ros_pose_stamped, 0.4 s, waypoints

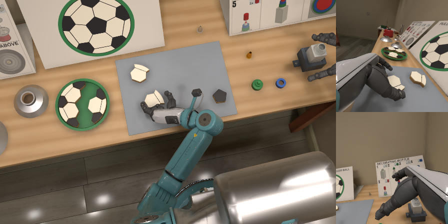R 437 -297 271, 36 72 -59, 92 -36 13, 96, tips 15 -12 123, 21 106 124, 4 106 125. L 479 153 47, 77 18 -61, 22 -97 0, 47, tips 15 -4 125, 15 -89 126, 6 -43 74. Base. Camera 106 194 1352, 24 -5 -97, -22 -98 0
right_pose: {position: {x: 0.4370, y: -0.2971, z: 0.2706}, orientation: {x: -0.721, y: -0.527, z: -0.402, w: 0.204}}
right_gripper: {position: 0.0960}
right_thumb: {thumb_x: 0.0150, thumb_y: -0.0120, thumb_z: 0.1231}
right_index: {index_x: 0.0212, index_y: 0.1056, index_z: 0.1243}
right_middle: {middle_x: 0.0040, middle_y: 0.1063, middle_z: 0.1253}
left_pose: {position: {x: 0.4787, y: 0.1534, z: 0.0465}, orientation: {x: -0.892, y: -0.101, z: -0.438, w: 0.051}}
left_gripper: {position: 0.0473}
left_thumb: {thumb_x: 0.0155, thumb_y: -0.0039, thumb_z: 0.1248}
left_index: {index_x: 0.0154, index_y: -0.0889, index_z: 0.1258}
left_middle: {middle_x: 0.0061, middle_y: -0.0435, middle_z: 0.0738}
base: {forward: 0.0000, left: 0.0000, turn_left: 0.000}

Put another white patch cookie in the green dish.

right_pose: {position: {x: 0.4370, y: -0.2969, z: 0.2707}, orientation: {x: -0.720, y: -0.527, z: -0.402, w: 0.204}}
left_pose: {position: {x: 0.4781, y: 0.1489, z: 0.0445}, orientation: {x: -0.893, y: -0.100, z: -0.437, w: 0.048}}
left_gripper: {position: 0.0466}
left_thumb: {thumb_x: 0.0155, thumb_y: -0.0047, thumb_z: 0.1247}
left_index: {index_x: 0.0154, index_y: -0.0891, index_z: 0.1258}
left_middle: {middle_x: 0.0061, middle_y: -0.0435, middle_z: 0.0740}
base: {forward: -0.0004, left: 0.0007, turn_left: 0.000}
